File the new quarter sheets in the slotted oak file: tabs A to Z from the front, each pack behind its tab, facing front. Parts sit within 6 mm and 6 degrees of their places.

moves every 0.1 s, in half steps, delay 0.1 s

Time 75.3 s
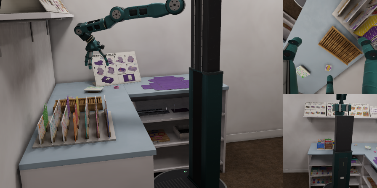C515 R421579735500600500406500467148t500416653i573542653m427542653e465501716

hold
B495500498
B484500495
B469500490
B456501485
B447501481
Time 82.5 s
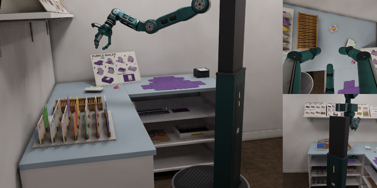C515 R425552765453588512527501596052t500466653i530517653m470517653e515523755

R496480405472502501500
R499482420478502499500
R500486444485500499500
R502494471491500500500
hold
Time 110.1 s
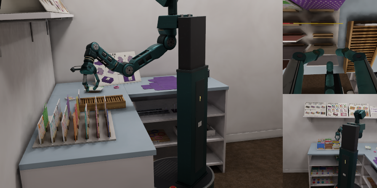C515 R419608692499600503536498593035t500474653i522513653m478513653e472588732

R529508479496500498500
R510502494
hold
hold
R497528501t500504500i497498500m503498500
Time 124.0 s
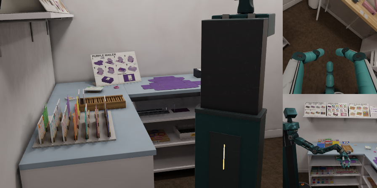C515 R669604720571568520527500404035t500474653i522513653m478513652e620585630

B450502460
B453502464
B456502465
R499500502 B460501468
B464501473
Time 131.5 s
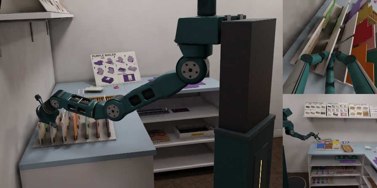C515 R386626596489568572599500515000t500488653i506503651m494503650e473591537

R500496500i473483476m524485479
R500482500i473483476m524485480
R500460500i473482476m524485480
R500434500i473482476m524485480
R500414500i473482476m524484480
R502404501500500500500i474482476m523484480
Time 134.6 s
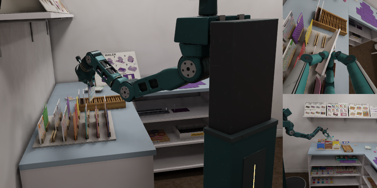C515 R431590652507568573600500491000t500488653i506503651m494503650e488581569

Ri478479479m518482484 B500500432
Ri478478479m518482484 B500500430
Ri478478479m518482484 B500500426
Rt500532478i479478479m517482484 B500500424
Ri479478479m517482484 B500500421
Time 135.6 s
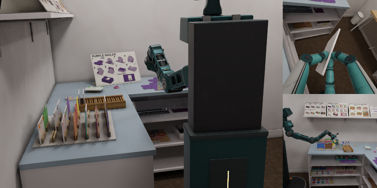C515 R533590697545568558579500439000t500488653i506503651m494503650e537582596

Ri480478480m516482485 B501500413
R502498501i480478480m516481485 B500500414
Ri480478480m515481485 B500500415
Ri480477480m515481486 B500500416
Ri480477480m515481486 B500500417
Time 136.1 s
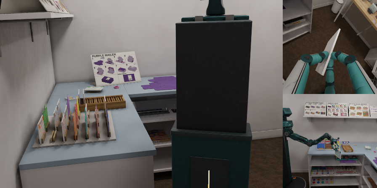C515 R598590695561568540555500417000t500488653i506503651m494503650e569581599

R498500499i481477480m515481486 B500500419
Ri481477480m515481485 B500500421
Ri481477481m514481486 B500500424
Rt500532476i481477480m514481486 B500500427
Ri481477480m514481486 B500500430
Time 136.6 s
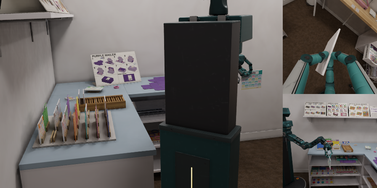C515 R654590674570568520528500404000t500488653i506503651m494504650e598581591

Ri482477481m514481486 B500500433
Ri482477481m514481486 B500500437
Ri482477481m513481486 B500500441
Rt500533476i482477481m513481487 B500500446
R497500501i482477481m513481487 B500500450
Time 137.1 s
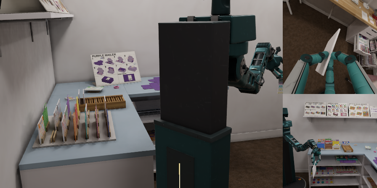C515 R694590645573568502503500400000t500488652i506503651m494504650e619581578

Ri482477481m513481487 B500500455
R499498502i482477481m513481487 B500500460
R499498502i482477481m512481487 B500500465
Ri482477481m512480487 B500500471
Ri482477482m512480488 B500500477
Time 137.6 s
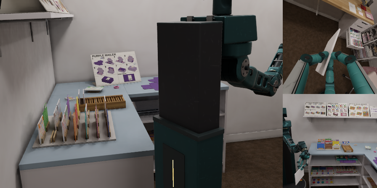C515 R716590621573568490486500401000t500488652i506503651m494504650e631581567

Ri483477482m512480488 B500500482
Ri483477482m512480488 B500500487
R496500503i483477482m512480487 B500500493
Ri483477482m512480487 B501500499
Ri483477482m512480488 B502500505
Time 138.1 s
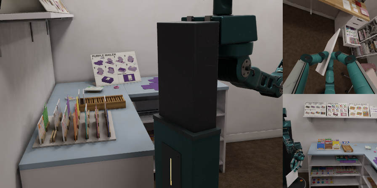C515 R723590611572568486480500402000t500488652i506503651m494504650e635581563

Ri483477482m512480488 B505500511
Ri483477482m512480488 B508500517
Ri483477482m512480487 B511500522
Rt501533475i483477482m511480487 B514501528
R501500503t501533475i483477482m511480487 B517501533
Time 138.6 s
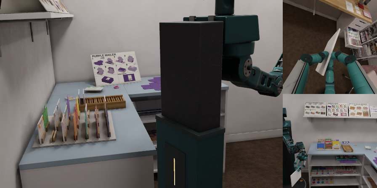C515 R721590620572568489485500401000t500488652i506503651m494504650e635582568

Rt501533475i483477482m511480487 B520501537
Rt501533475i483477482m511480487 B522501542
R499500502t501533475i483477482m511480488 B524501548
Rt501533475i483477482m511480488 B527501552
R497500501500498500500t501533475i483477482m511480488 B529502556
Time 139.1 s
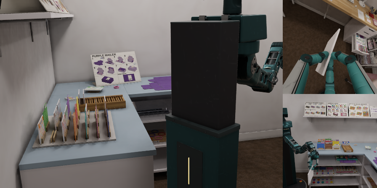C515 R710590649573568500500500400000t500489652i506503651m494504650e633581585

Rt501533475i483477482m511480488 B531502561
Rt501533475i483477482m511480488 B533502564
Rt501533475i483477482m511480488 B535502567
R499500502t501533475i483477482m511480488 B537503572
Rt501533475i483477482m511480488 B538503575
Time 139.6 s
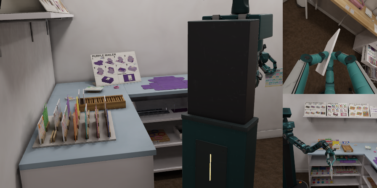C515 R685590690571568518524500403000t500489652i506503651m494504650e625582610

Rt501533475i483477482m511480488 B539503576
Ri483477482m511480488 B540503578
Rt501534475i483477482m511480488 B542503581
Rt501534475i483477482m511480488 B543504583
R497500501t501534475i483477482m511480488 B543504584
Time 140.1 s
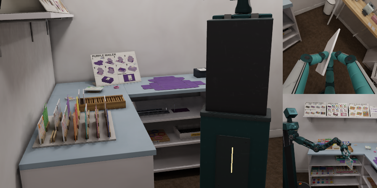C515 R640590732563568538552500414000t500489652i506503651m494504650e608581637

Rt501534475i483477482m511480488 B543504583
Rt501534475i483477482m511480488 B543504582
Rt501534475i483477482m511480488 B543504584
Rt501534475i483477482m511480488 B543504583
Rt501534475i483477482m511480488 B543504583
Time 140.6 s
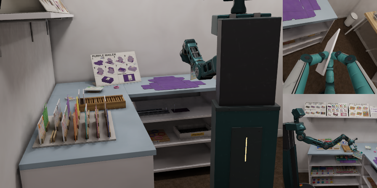C515 R580590760547568556577500436000t500489652i506503651m494504650e580581660

Rt501534475i483477482m511480488 B542504581
Rt501534475i483477482m511480488 B541504579
Rt501534475i483477482m511480488 B540504577
Rt501534475i483477482m511480488 B539504575
R500498500t501534475i483477482m511480488 B537503572
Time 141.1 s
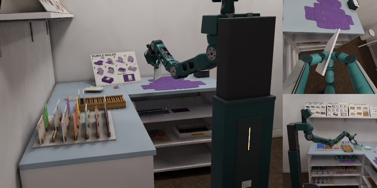C515 R517590768527568568593500463000t500489652i506503651m494504650e547581673

Rt501534475i483477482m511480488 B536503568
Rt501534475i483477482m511480488 B534503565
Rt501534475i483477482m511480488 B532503561
Rt501534475i483477482m511480488 B530503556
R503498499t501534475i483477482m511480488 B528502552
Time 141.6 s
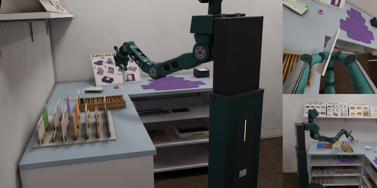C515 R462590759508568573599500489000t500489652i506503651m494504650e518581675

Rt501534475i483477482m511480488 B526502546
Rt501534475i483477482m511480488 B524502542
Rt501534475i483477482m511480488 B521502537
Rt501534475i483477482m511480488 B518501531
Rt501534475i483477482m511480488 B516501527
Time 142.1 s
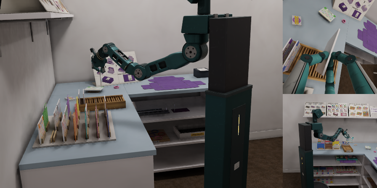C515 R426590743494568573600500508000t500489652i506503651m494504650e497581671

Rt501534475i483477482m511480488 B513501524
R502500501t501534475i483477482m511480488 B510501519
R504500502t501534475i483477482m511480488 B508501513
R504498502t501534475i483477482m511480488 B505501509
Rt501534475i483477482m511480488
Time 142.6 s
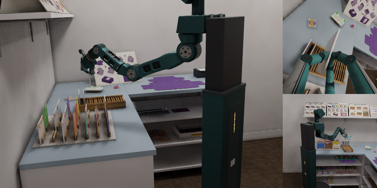C515 R411590735488568572599500517000t500489652i506503651m494504650e487582669

Rt501534475i483477482m511480488
Rt501534475i483477482m511480488
Rt501534475i483477482m511480488
Rt501534475i483477482m511480488
Rt501534475i483477482m511480488
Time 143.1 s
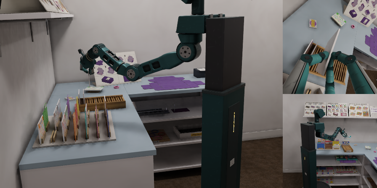C515 R411590734487568572598500517000t500489652i506503651m494504650e487582669

Rt501534475i483477482m511480488
Rt501534475i483477482m511480488
Rt501534475i483477482m511480488
Rt501534475i483477482m511480488
R498502499i483477482m511480488 B500500500
R493526487502500501500i483477482m511480488
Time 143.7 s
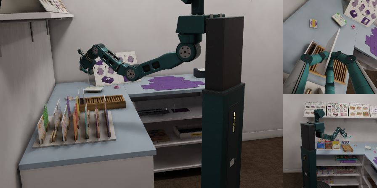C515 R410590734487568572598500518000t500489652i506503651m494504650e487582669

R486554475i483477482m511480488
R488576480i483477482m511480488
R495582493i483477482m511480488
R500580500i483477482m511480488
R502572501i483477482m511480488
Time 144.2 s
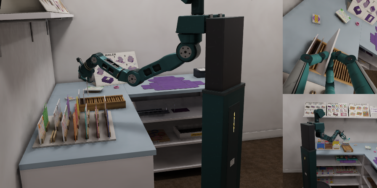C515 R408605730487568573598500518000t500489652i506503651m494504650e489589665

R500552500i483477482m511480488
R500532500i483477482m511480488
R500524500i483477482m511480488
R500524500i483477482m511480488
R500522500i483477482m511480488
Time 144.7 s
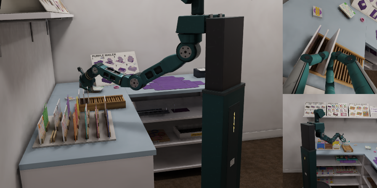C515 R408618730487568573598500518000t500489652i506503651m494504650e491593664

R500522500i483477482m511480488
R500514500i483477482m511480488
Ri483477482m511480488
Ri483477482m511480488
Ri483477482m511480488
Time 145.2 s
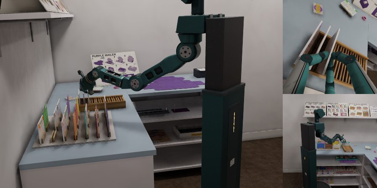C515 R408622730487568573598500518000t500489652i506503651m494504650e492594664

Rt501528481i484483486m511485491
R501502498t500512494i494493496m504494497
Rt500499500i501500500m499500500
R500504500t500499500
R500504500t500499499i501501499m498501499
Rt500499499i502501500m498501500
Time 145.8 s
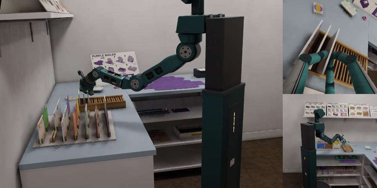C515 R408623730487568573598500518005t500485653i507504652m492504651e492595664

R500498500t500497499i506503500m495503500
R500474500t500490499i514508500m488507501
R502444501t500489500i513508501m488507502
R506420506500502500500t500493500
R515412515497506501500i504502501
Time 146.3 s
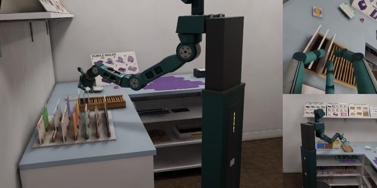C515 R408615730487567573598500518030t500475652i520511652m481511651e491594664

R537434538491516500500
R560464559487524500500
R573486568486530501500
R577492568485532503500
R581494565485532503500
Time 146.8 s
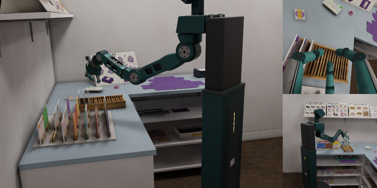C515 R422603743500574567600502498034t500474652i522512652m479512652e491587672

R583496562485532503500
R583498557485532503500
R585500554486532501500
R585502549485532503500
R585504545486532504500
